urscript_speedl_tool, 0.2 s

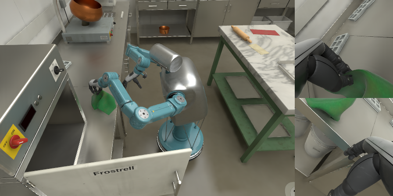R -112 827 959, 10 99 1, -99 10 -4, 96, tips 15 -12 123, 21 106 124, 4 106 125. L -336 756 834, -20 98 8, 91 22 -34, 0, tips 13 -34 124, 21 -47 125, 7 -49 125. Camera 1749, 0 70 72, 100 1 0

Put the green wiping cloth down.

speedl(in_tool([0.000, 0.000, 0.000, 0.00, 0.00, 0.00]), a=5) # right
rq_move(0) # right
set_thumb([0.000, 0.000, 0.000]) # right
set_index([0.000, 0.000, 0.000]) # right
set_middle([0.000, 0.000, 0.000]) # right
speedl(in_tool([0.126, -0.123, 0.085, 0.05, 0.03, 0.14]), a=5) # left
rq_move(255) # left
set_thumb([0.000, 0.000, 0.000]) # left
set_index([0.000, 0.000, 0.000]) # left
set_middle([0.000, 0.000, 0.000]) # left
